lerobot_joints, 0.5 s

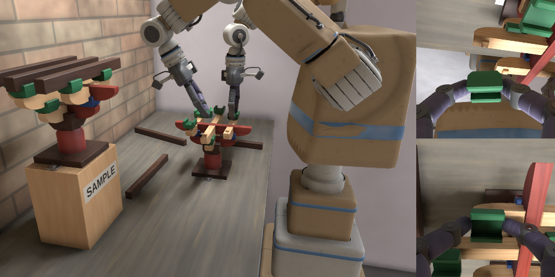R joints 129 -1 -101 109 -65 31 115, 290 -38 180, -1 1 -100, 2 100 1, 30, tips 0 -22 146, 0 25 146. L joints 137 0 -145 82 -26 81 -71, 346 121 231, -49 -10 -86, 21 -98 0, 27, tips 0 21 145, 0 -22 146. Torso joints 430. Base. Camera 160 937 487, 20 -91 -37, -98 -22 1
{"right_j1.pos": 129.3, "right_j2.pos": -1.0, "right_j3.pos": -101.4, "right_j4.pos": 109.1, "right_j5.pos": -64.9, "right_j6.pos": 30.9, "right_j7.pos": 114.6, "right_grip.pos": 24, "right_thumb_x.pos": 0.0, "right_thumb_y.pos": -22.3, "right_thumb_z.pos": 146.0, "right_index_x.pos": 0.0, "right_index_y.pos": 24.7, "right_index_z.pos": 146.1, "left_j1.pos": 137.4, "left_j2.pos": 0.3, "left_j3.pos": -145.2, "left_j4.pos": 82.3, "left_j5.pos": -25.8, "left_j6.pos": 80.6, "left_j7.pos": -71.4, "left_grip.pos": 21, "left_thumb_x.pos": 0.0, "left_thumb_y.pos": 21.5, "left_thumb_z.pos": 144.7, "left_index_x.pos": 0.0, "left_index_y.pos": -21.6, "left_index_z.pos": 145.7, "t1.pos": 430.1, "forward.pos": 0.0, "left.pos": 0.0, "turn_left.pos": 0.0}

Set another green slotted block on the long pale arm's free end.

{"right_j1.pos": 133.2, "right_j2.pos": 1.4, "right_j3.pos": -99.6, "right_j4.pos": 107.6, "right_j5.pos": -67.2, "right_j6.pos": 36.1, "right_j7.pos": 111.6, "right_grip.pos": 48, "right_thumb_x.pos": 0.0, "right_thumb_y.pos": -38.9, "right_thumb_z.pos": 146.0, "right_index_x.pos": 0.0, "right_index_y.pos": 38.1, "right_index_z.pos": 147.0, "left_j1.pos": 133.4, "left_j2.pos": -7.0, "left_j3.pos": -147.5, "left_j4.pos": 77.6, "left_j5.pos": -31.8, "left_j6.pos": 81.4, "left_j7.pos": -88.3, "left_grip.pos": 9, "left_thumb_x.pos": 0.0, "left_thumb_y.pos": -5.2, "left_thumb_z.pos": 132.8, "left_index_x.pos": 0.0, "left_index_y.pos": 16.7, "left_index_z.pos": 124.9, "t1.pos": 430.1, "forward.pos": 0.0, "left.pos": 0.1, "turn_left.pos": 0.0}
